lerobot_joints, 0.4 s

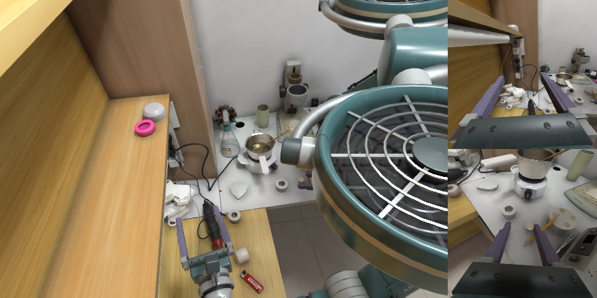R joints 50 10 -142 101 4 -106 -25, 259 -149 48, 76 -27 -59, -34 -94 0, 50. L joints 30 25 11 55 105 -78 90, 480 208 291, 56 -83 0, -83 -56 0, 80. Torso joints 618. Camera 250 494 852, 30 -64 -70, -94 -31 -12
{"right_j1.pos": 50.5, "right_j2.pos": 10.1, "right_j3.pos": -141.9, "right_j4.pos": 101.2, "right_j5.pos": 3.5, "right_j6.pos": -106.3, "right_j7.pos": -24.9, "right_grip.pos": 63, "left_j1.pos": 30.2, "left_j2.pos": 25.1, "left_j3.pos": 10.8, "left_j4.pos": 54.6, "left_j5.pos": 105.3, "left_j6.pos": -78.2, "left_j7.pos": 90.3, "left_grip.pos": 100, "t1.pos": 618.1}

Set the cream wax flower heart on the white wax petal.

{"right_j1.pos": 54.0, "right_j2.pos": 17.1, "right_j3.pos": -144.8, "right_j4.pos": 108.4, "right_j5.pos": -5.0, "right_j6.pos": -100.5, "right_j7.pos": -30.3, "right_grip.pos": 63, "left_j1.pos": 30.2, "left_j2.pos": 25.1, "left_j3.pos": 10.8, "left_j4.pos": 54.7, "left_j5.pos": 105.3, "left_j6.pos": -78.2, "left_j7.pos": 90.4, "left_grip.pos": 100, "t1.pos": 617.8}
